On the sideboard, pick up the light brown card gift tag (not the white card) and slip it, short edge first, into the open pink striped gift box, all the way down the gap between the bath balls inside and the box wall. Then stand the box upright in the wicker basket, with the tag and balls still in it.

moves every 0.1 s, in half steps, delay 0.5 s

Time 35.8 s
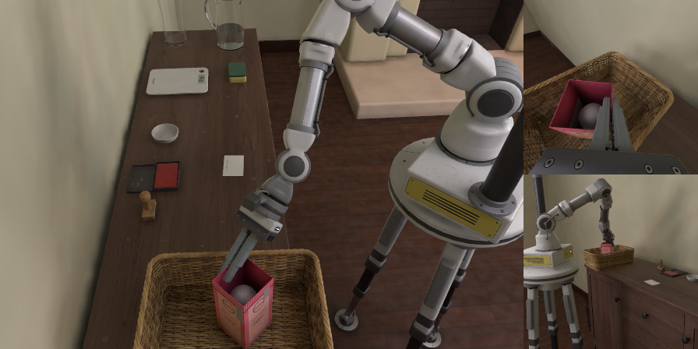C544 R483682365449564443425500566010e540581457

R519466520
R526450529
R528430530
R526418529500500500540
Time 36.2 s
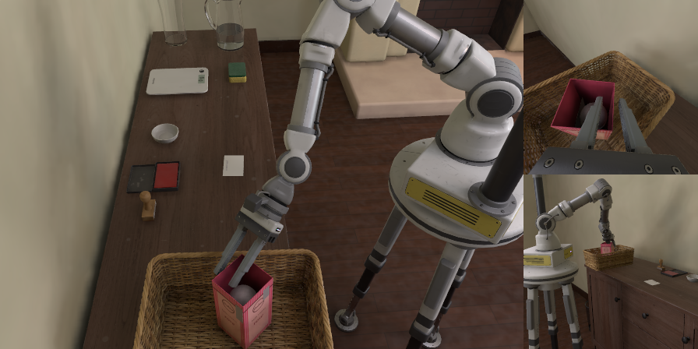C544 R483683364449564442425500567030e540582457

R522410521500500500540
R516410517500500500540
R511426510500498500529
R508452506
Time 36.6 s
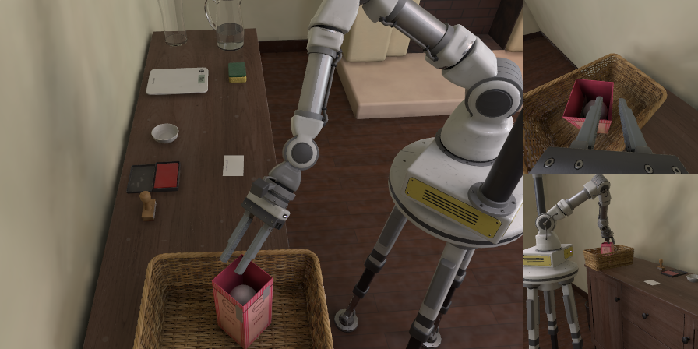C544 R486675369449564442425500567030e544576460

R503478503500500498500
hold
R498498500
hold
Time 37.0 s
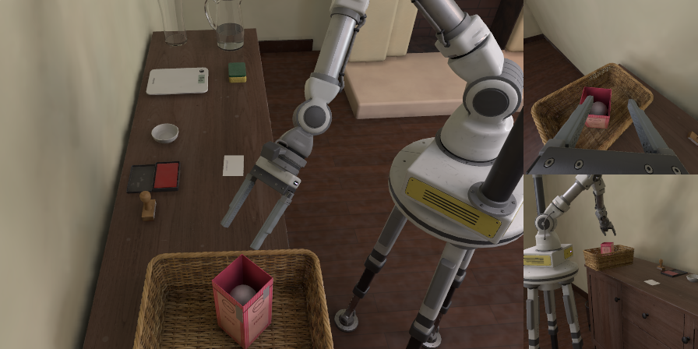C544 R490658373448564443425500567072e556562463

hold
hold
hold
hold
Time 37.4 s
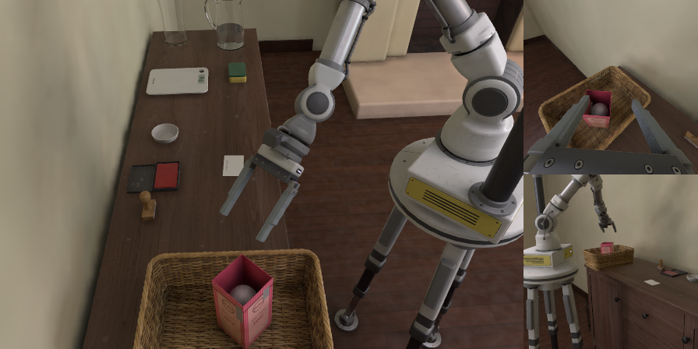C544 R491654374449564442425500566079e561557463

hold
hold
hold
hold
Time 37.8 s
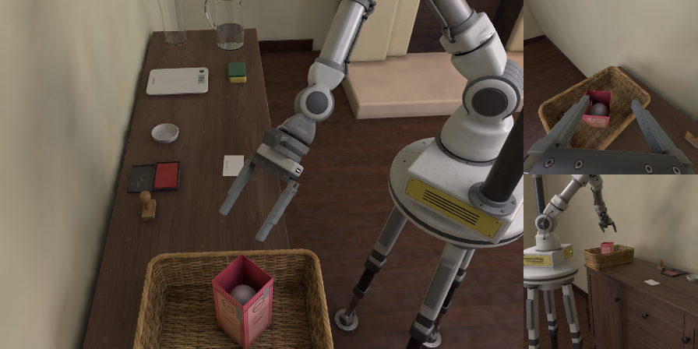C544 R491653374449564442425500566079e561557463

hold
hold
hold
hold
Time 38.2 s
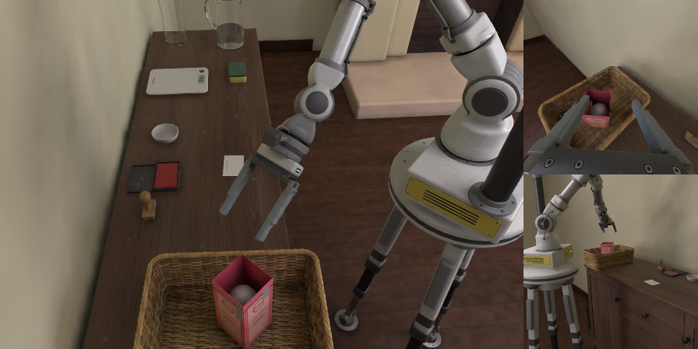C544 R491653374449564442425500566079e561557463

done
